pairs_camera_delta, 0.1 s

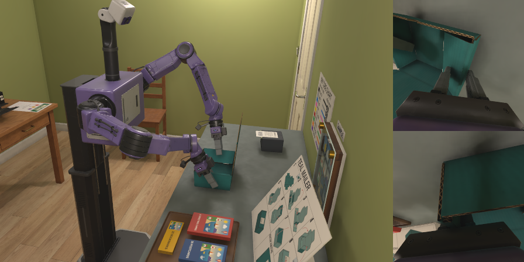R 78 225 1413, 50 83 25, 20 -39 90, 13. L 112 101 1587, 13 99 3, 18 -5 98, 38. Base. Camera 795, 2 -92 -40

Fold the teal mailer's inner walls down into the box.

R: position x=+1 y=+5 z=+1 rotation rx=+0.0 ry=+0.0 rz=-0.4 grip=-4 | L: position x=+2 y=+4 z=+1 rotation rx=+0.4 ry=-0.1 rz=-0.4 grip=+3 | base forward=+0 left=+0 turn_left=+0.0
